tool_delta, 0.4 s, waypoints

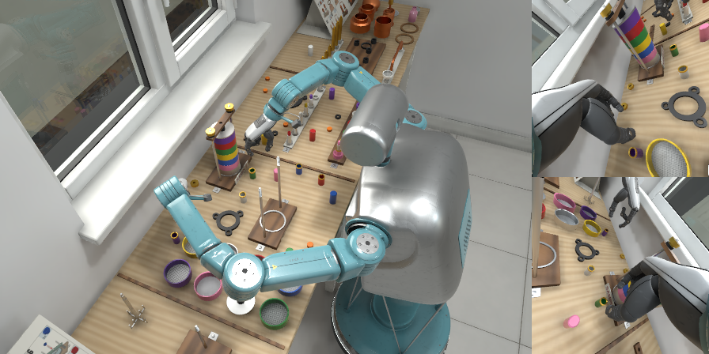R -78 1033 986, 1 100 1, -95 1 -31, 25, tips 14 19 124, 15 74 125, 7 44 74. L -296 1041 776, 0 100 0, 26 0 -97, 25, tips 15 -19 124, 15 -74 125, 6 -44 74. Base. Camera 1177, -4 76 64, 100 5 0

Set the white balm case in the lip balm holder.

R574591552499500466501t500500500i500500500m500500500 L438523545500500520499t500500500i500501500m500500500 B500500500
